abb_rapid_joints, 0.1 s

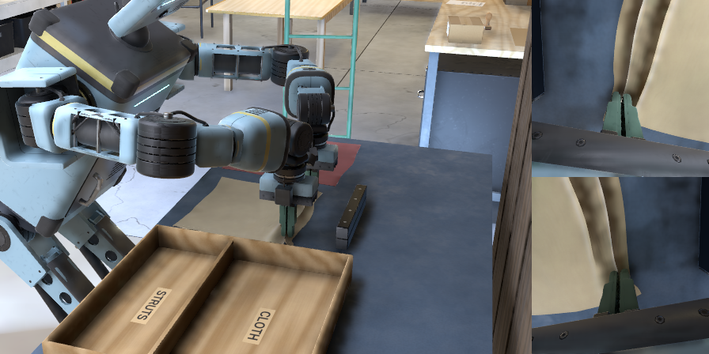R joints 128 26 -104 96 -86 78 -20, 525 -99 817, 1 0 -100, 100 -1 1, 2. L joints 119 25 -92 95 87 -87 -20, 526 90 817, 1 0 -100, -100 0 -1, 2. Torso joints 328. Base. Camera 863 -1328 1497, -27 87 -40, 95 30 1
T_ROB_R: MoveAbsJ [128.2,25.7,-103.9,96.0,-86.2,78.1,-20.2], vmax, fine, tool0;
T_ROB_R: g_MoveTo 2.2;
T_ROB_L: MoveAbsJ [119.3,25.2,-92.0,94.8,86.5,-86.9,-20.0], vmax, fine, tool0;
T_ROB_L: g_MoveTo 2.1;
Set_torso [328.3];
Set_base [0.0,0.0,0.0];

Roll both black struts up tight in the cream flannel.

T_ROB_R: MoveAbsJ [131.6,25.6,-103.1,95.4,-83.1,80.0,-21.2], vmax, fine, tool0;
T_ROB_R: g_MoveTo 0.0;
T_ROB_L: MoveAbsJ [123.0,25.1,-91.6,94.2,89.8,-88.5,-20.6], vmax, fine, tool0;
T_ROB_L: g_MoveTo 0.0;
Set_torso [323.9];
Set_base [0.1,0.0,0.0];
